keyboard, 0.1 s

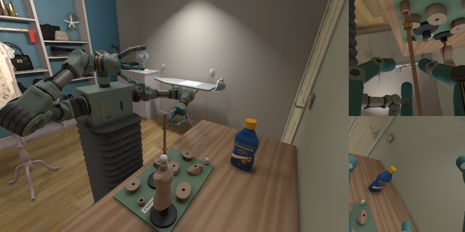R -134 94 721, 98 7 18, 19 -20 -96, 142, tips 0 -82 147, 71 41 147, -71 41 147. L 1 446 899, -42 56 -71, 91 29 -30, 38, tips 0 27 147, 23 -13 147, -23 -14 147. Base. Camera 647, 1 40 92, 100 -3 0

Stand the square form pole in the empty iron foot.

L> a1 f6 s4 k1 e2 l3
